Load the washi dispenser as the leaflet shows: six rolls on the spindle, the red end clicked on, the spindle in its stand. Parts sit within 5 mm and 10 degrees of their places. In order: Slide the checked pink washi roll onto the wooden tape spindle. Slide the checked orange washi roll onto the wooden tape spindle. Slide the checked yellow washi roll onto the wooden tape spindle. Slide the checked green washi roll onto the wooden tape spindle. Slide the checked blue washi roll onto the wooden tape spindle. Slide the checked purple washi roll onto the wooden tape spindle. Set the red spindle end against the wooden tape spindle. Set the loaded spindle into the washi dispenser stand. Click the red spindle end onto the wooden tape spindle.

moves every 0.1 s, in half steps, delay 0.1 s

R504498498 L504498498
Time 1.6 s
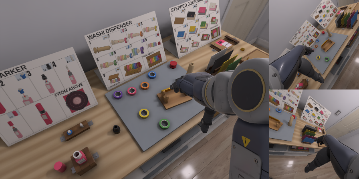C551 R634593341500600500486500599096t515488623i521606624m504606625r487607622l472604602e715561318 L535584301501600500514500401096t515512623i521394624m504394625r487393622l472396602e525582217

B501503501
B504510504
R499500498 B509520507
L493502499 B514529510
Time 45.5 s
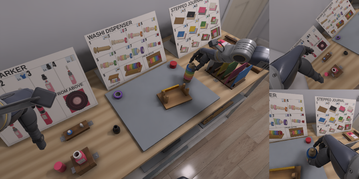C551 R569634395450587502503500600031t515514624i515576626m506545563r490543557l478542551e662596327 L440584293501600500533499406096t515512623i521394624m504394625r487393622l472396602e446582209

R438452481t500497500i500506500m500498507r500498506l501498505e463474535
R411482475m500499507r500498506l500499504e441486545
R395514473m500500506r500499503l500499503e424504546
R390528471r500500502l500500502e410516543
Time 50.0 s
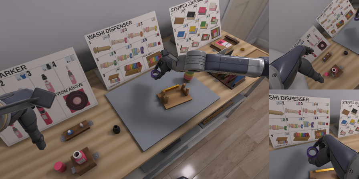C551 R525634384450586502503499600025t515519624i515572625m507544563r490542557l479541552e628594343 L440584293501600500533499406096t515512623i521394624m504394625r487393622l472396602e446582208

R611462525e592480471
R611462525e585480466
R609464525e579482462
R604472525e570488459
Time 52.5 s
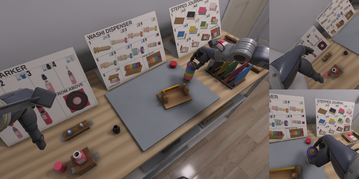C551 R569633395451587504503498600025t515518624i515573625m507545563r490542556l478542551e662596327 L440584293501600500533499406096t515512623i521394624m504394625r487393622l472396602e446582209

hold
hold
R503500497t501509499i501491499
Rt500501500i500500501r500499500
R502500499t500499500i500502500
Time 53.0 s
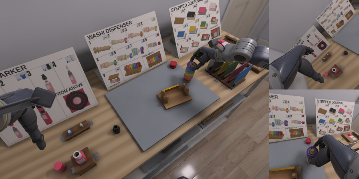C551 R569633395451587504503498600026t515518624i515573625m507545563r490543556l478542551e662596327 L440584293501600500533499406096t515512623i521394624m504394625r487393622l472396602e446582209

R502494499t499498500i500502500
R502478499t499497499i500503499
R499460503t500497500
R488448523499500494500t500499500m500499502r500500502l500499501
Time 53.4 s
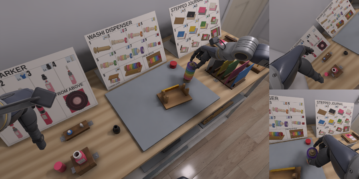C551 R569631395451587504503498600030t515515624i515576625m507545563r490542556l478542551e662595327 L440584293501600500533499406096t515512623i521394624m504394625r487393622l472396602e446582209

R474448546499500487500i500501500m500499506r500499504l500498504e450442550
R458480570497500482500m500499508r500497504l501497504e421450560
R451518584498500479500m500499507r500499506l501499505e399476558
R456544580498500479500i500501500m500500505e401494544
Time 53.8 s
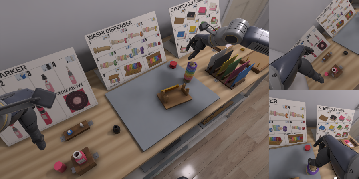C551 R562624407460592502503499600031t515514624i515578625m507543570r490540560l478539554e652585336 L440584293501600500533499406096t515512623i521394624m504394625r487393622l472396602e446582209

R466554567499502483500m500501503r500500503l500500503e408508533
R476560550501502487500r500500502e423514522
R484564533501500491500m500500501r500500502l500500502
R491566519502500495500
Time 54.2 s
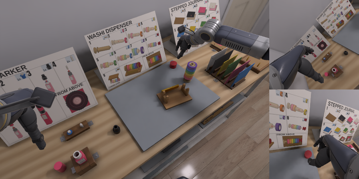C551 R554636421472596500503501600032t515514624i515579625m507544573r490540564l478539558e632585344 L440584293501600500533499406096t515512623i521394624m504394625r487393622l472396602e446582208

R496564511501502497500
R500554504r500500501
R503544501502500499500
R504524498
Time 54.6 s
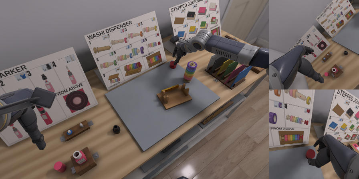C551 R553649423474596500503501600032t515514624i515579625m507543574r490540566l478540559e625592344 L440584293501600500533499406096t515512623i521394624m504394625r487393622l472396602e446582208

hold
hold
hold
hold
R502508499t500505500i500495500
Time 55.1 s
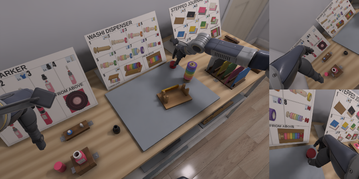C551 R553651423474597501503500600032t515514624i515579625m507543574r490540566l478540559e625594343 L440584293501600500533499406096t515512623i521394624m504394625r487393622l472396602e446582208

R504518500
R504522498t500505500
R504518498t500504500i500496500
R502508499t500504500i500496500e496500500
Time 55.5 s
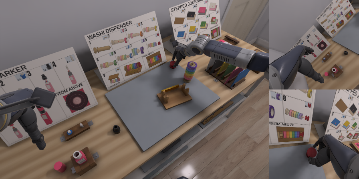C551 R554655423474597501503500600025t515519624i515574625m507543574r490540566l479540559e625595343 L440584293501600500533499406096t515512623i521394624m504394625r487393622l472396602e446582208

Rt500499500i500496500e494494502
Rt501514497i502487497m500500499r500500499
Rt503529492i504473492m500500497r500500497l500500498
R501496497t504541484i506463485l501500497
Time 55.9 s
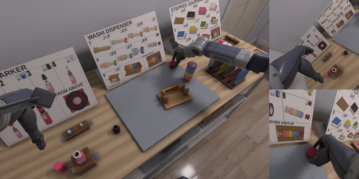C551 R554656424474597501503500600023t515520624i515572625m507543574r490540566l479540559e624595343 L440584293501600500533499406096t515512623i521394624m504394625r487393622l472396602e446582208

R503490497m500500497r500500497
R504472498t504540484i506462484m500500497r500500497l501501498
R504452498t503533489i504468488m500500497l500500498
R505428491t502524493i503475492m500500497r500500497l500500498
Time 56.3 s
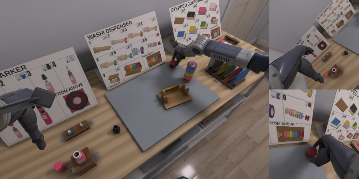C551 R554653423474597501503500600020t515523624i515571625m507543570r491540562l479540556e625594343 L440584293501600500533499406096t515512623i521394624m504394625r487393622l472396602e446582208

R510410483t502518496i504482496m500500497l500500498e527458502
R519406464t502521495i504480495m500500497r499500497l500501498e539450501
R529410446t503525493i504476493m500500497l500501498e555454492
R538422427t503529491i503472491r500501498l500501498e568464482
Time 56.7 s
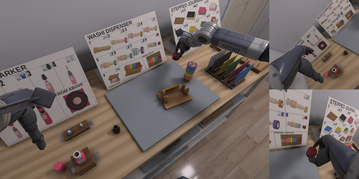C551 R555635419474597501503499600021t515522624i516572625m507543566r490540559l479540553e632585344 L440584293501600500533499406096t515512623i521394624m504394625r487393622l472396602e446582208

R546434413t503533489i504468488m500501498l500501498e574468475
R548448410t504536487i505465486r500501499e571474472
R544462416t504540484i506462483m500501499r499501499e563480469
R528494444
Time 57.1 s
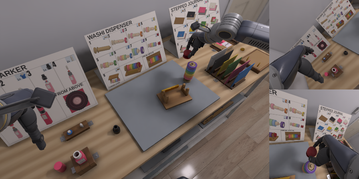C551 R565620402474597502504499600020t515522624i517571625m507544563r490541557l478542551e648578338 L440584293501600500533499406096t515512623i521394624m504394625r487393622l472396602e446582208

R513522475t505539484r500501499
R503522492t505536486i505464485r500502499
R501508497t504529491i503472491m500501499
R501500497t503520495i503480495r500501499l500501499
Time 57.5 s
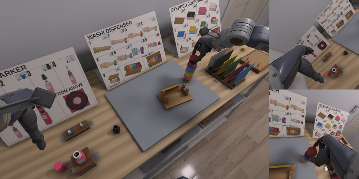C551 R569622395474597501503500600020t515523624i515571625m507545563r490542556l478542551e654578335 L440584293501600500533499406096t515512623i521394624m504394625r487393622l472396602e446582209

Rt501518496i503482496
hold
Ri502481495l500499500
hold
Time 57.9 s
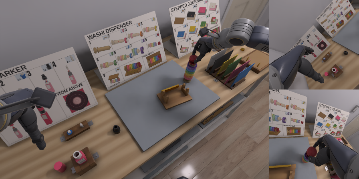C551 R569622394474597501503500600022t516522625i515571625m507546562r490543555l478543550e654579335 L440584293501600500533499406096t515512623i521394624m504394625r487393622l472396602e446582209

hold
R504504498
R506510498
R506514498
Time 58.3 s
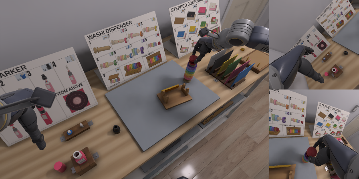C551 R569623395474597501503500600022t516522625i515571625m507546562r490543555l478542550e654579335 L440584293501600500533499406096t515512623i521394624m504394625r487393622l472396602e446582209

R504514498
R504518498t501522494i503480494m500500501r500500501l501500501
R504524498t501526493i503476493
R502526499t501530491i504472491
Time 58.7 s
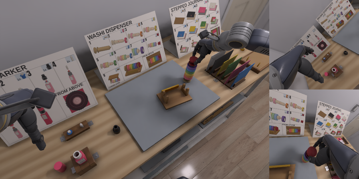C551 R569625395473596502503499600022t516522624i515571625m507546562r490543556l478542551e654581335 L440584292501600500533500406096t515512623i521394624m504394625r487393622l472396602e446582209

R501528497t501533489i504469489
R501526497t502537486i505465486
R502508499t504535485i507466484
R501486497t503522489i504480490
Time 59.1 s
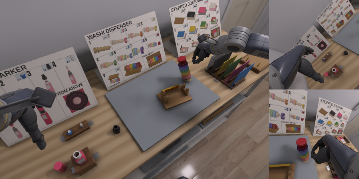C551 R569629395474597501503500600000t516542619i518551620m507546563r490543556l478542551e654583335 L440584293501600500533499406096t515512623i521394624m504394625r487393622l472396602e446582209

R500474496t499488506i497512506m499498512r500497510l501497509e495480504
R500482496t500492505i498510506
Rt500495504i499507504
Rt500502501i500499501
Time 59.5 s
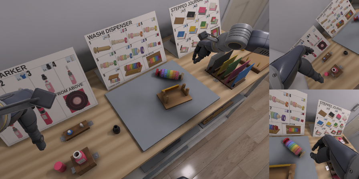C551 R569626394474597501503500600001t515535624i516560625m506543573r490540565l479539559e654580335 L440584292501600500533499406096t515512623i521394624m504394625r487393622l472396602e446583209

Rt500505500i500496500
Rt500505500i500495500
Rt500504500i500495500
Rt500503500i500499501
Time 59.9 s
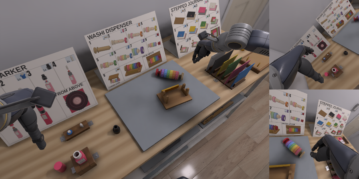C551 R569626395474597501503500600000t515540624i516556626m506544575r490540566l479539560e654580335 L440584293501600500533499406096t515512623i521394624m504394625r487393622l472396602e446582209

Rt500499501i500501501m500500501
Rt499485503i499516503m500502515
Rt500468503i501533502m499519539
Rt500456499i505541498m498543546
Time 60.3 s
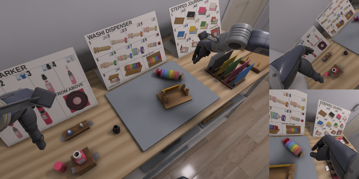C551 R569626394474597501503500600006t515533626i515565628m506544584r490540566l479539560e654580335 L440584293501600500533499406096t515512623i521394624m504394625r487393622l472396602e446582209

Rt501467498i507532496m501552533
Rt500475495i506520496m502539512
Ri504509498m502520501
Rm501512499
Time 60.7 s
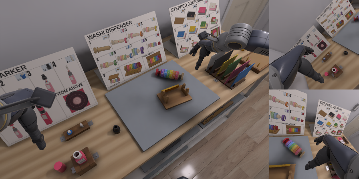C551 R569626394474597501503500600094t515492624i522604625m506597626r490540566l479539560e654580335 L440584293501600500533499406096t515512623i521394624m504394625r487393622l472396602e446582209

hold
hold
hold
hold
Li499500500m500513500r500505501
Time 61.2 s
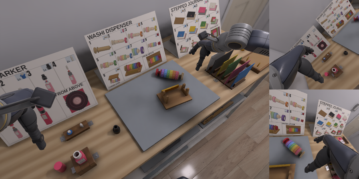C551 R569626394474597501503500600096t515488623i524605625m507606625r490540566l479539560e654580335 L440584293501600500533499406096t515512623i521394624m504394625r487393622l472396602e446582209

Li497500500m500539491r500528499l501515506
Li495500500m501556468r501560477l505546502
Li495500500m502546454r502558452l507563477
Lm502522460r505533448l506547454
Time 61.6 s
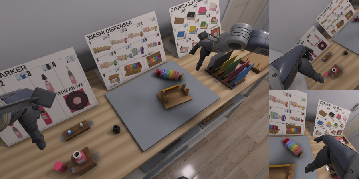C551 R569626394474597501503500600096t515487623i524605625m507606625r490540566l479539560e654580335 L440584293501600500533499406078t515512623i517395624m505444605r486442610l473429608e446582209

Ll504518458
Lr500500489l500500480
Ll501500496
Lr500500499l501500498
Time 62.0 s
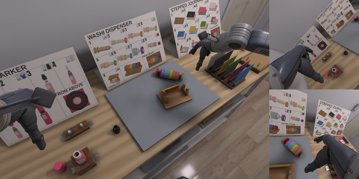C551 R569626394474597501503500600096t515487623i524605625m507606625r490540566l479539560e654580335 L440584293501600500533499406072t515512623i515395624m506456574r490460567l479462562e446582209

hold
R497500499499500498500t500511502i500494501m500493501 Ll500499498
R486502502499504492500t500517502i500488501m500487501
R471510508497508484500m500488500
R450524515495512474500t500504500i500494499m500490500
R436538519494518466500t500502500i500500499m500496500
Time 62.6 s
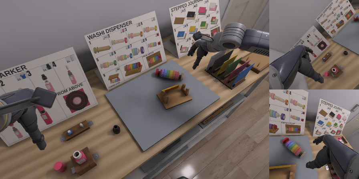C551 R566627395480598500506501600076t515502625i524593627m507595626r490540566l479539560e648579338 L440583293501600500533500406072t515512623i515395624m506456574r490460566l479461560e446582209

R428542520494520461500i500497500m500497500
R428542520496518460500t500505500i500499500l500500499 L501498497
R436542519496516465500t500499500i500501500e340510503
R447542514496514469500t500503500i500499500m500497500e352516485
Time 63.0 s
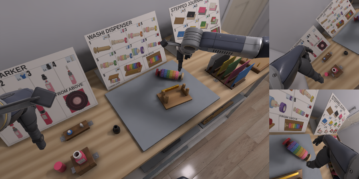C551 R552636400508600496520502598071t515505625i524591626m507590626r490540566l479539560e616578346 L440584293501600500533499406072t515512623i515395624m506456574r490460566l479461560e446582209

R468540507498510479500t501512500i500494500m500493499r500500498l500501498
R488536503501504491500t500501500i500501500m500499500r499500500l500500501
R503522501t500496500i500500499m500503500r500500501l500500501
Rr500500501
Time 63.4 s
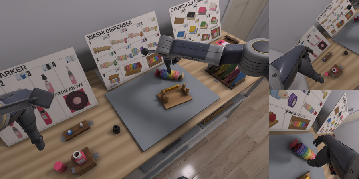C551 R544645402523597493528501596060t516512625i524588626m506585625r490540565l479539558e594582343 L440584293501600500533499406072t515512623i515395624m506456574r490460566l479461560e446582209

Ri500499500
hold
hold
hold
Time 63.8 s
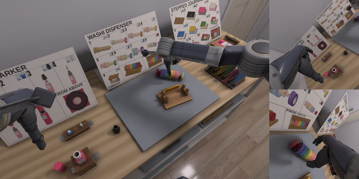C551 R544646402523597493528500596070t515505625i524589625m507589625r490540566l478539560e594583343 L440583293501600500533499406072t515512623i515395624m506456574r490460566l479461560e446582209

hold
hold
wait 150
R504514498t500501500i500498500m500497500 Lt500497501i500508502
R504530498t500503500i500496500m500495500 Lt500495502i500510502
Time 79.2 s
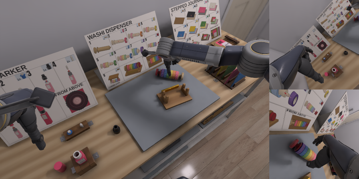C551 R544646402523597493528500596070t515504625i524589626m507589625r490540566l478539560e594583343 L440584293501600500533499406072t515512623i515395624m506456574r490460566l479461560e446582209

R503534497m500495500 Li500509501
R502528499i500496500m500495500 Lt500495501i500505500
R502524499t500502500i500496500m500495500 Lt500495500i500504500
R504520498t500502500i500496500m500495500 Li500505500
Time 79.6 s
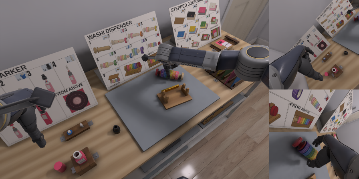C551 R544653402523597493528500596062t515507625i524584626m506583625r490540566l478539560e593586342 L440584293501600500533499406060t515506625i515406625m506456574r490460566l479461560e446582209

R503512497t500502500i500495500m500495500 Lt500496500i500505500
Rt500503500i500495500m500495500 Lt500496500i500505500
R502498499i500495500m500495500 Lt500495500i500505500
Rt500503500i500495500m500495500 L507498501i500505500
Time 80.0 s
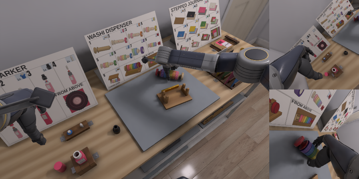C551 R544656402523597493528500596053t515510625i524578626m506577625r490540566l478539560e593588342 L440584293501600500533499406051t515500625i515412625m506456574r490460566l479461560e446582209

Rt500503500i500494500m500495500 L519502514500502500500t500496500i500505500
Rt500504500i500494500m500495500 L536504533500506500500t500496500i500505500
Rt500505500i500494500m500498500 L559508555500510500500t500496500i500505500
Rt500500499i500494500m500501500 L576510572500514500500t500496500i500505500e482484560
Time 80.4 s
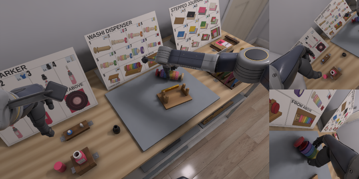C551 R544656402523597493528500596044t515513625i524572626m506571626r490540566l478539560e593588342 L445584298501600500530499405043t515495625i515419625m506456574r490460566l479461560e445582212

Rt500506499i500497499m500497499 L584512579501516502500t500496500i500505500e483480572
Rt501518497i499492498m500491497r500500497l501501498 L585512581501516502500t500496500i500505500e486480580
R503496497t502529494i498488496m499486495 L585512581502514499500t500496500i500505500e491482586
R503490497t503530493i498486496r500500497l501500497 L584510579502514499500t500496500i500505500e496482588
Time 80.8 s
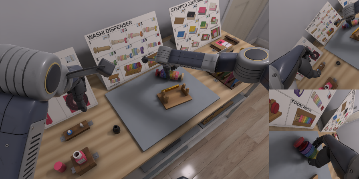C551 R544656402523597493528500596041t515515624i524570626m507570625r490540565l479539558e593588342 L463587316500600499519499402035t515491625i515425625m506456574r490460566l479461560e441578227

R506476498502500506500t503530493i498484496m499485495r500500497l501500498 L584510579500514500500t500496500i500505500e503482592
R506464498504500515500t502530493l500500498e538476512 L584512579500516500500t500495500i500505500e511484597
R511464495507500527500r500500497l500500498 L584512579503516501500t500495500i500505500e517490597
R515466494510498539500r500500497l500500498 L584510579503514501500t500495500i500505500e523492595
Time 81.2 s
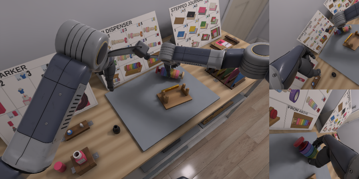C551 R544651402515599496528500596039t515515624i523570626m506569625r490540561l479540556e597586343 L480590335500600499507499400027t515485625i515431626m506456574r490460566l479461560e442573248

R517468493512498547500 L584512579502514499500t500495500i500505500e531492593
R515468494512498547500r500501497l500501498 L585512581502514499500t500495500i500505500e540492594
R513472494512498547500 L584512579503516501500t499495500i500505500e548492592
R512474493512500547500 L582512580503516501500t499495500i500506500e552498586
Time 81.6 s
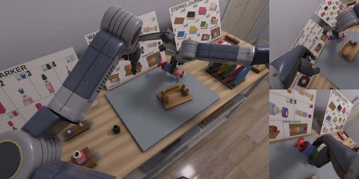C551 R546644401481598504526501597039t515515624i523570626m506569625r490541558l479540553e620584346 L499593353500600499496499400018t516479625i516437626m506456574r490460566l479461560e449571269

R514480492513500545500r500501499l500501498 L582514580502514499500t500494500i501506500e560498583
R512488493513498545500 L580514581500514500500t500494500i501506500
R510494493511498545500 L579512579502514499500t500494500i501506500
R510500493511498545500r499501499 L581512578502514499500t500494500i500506500
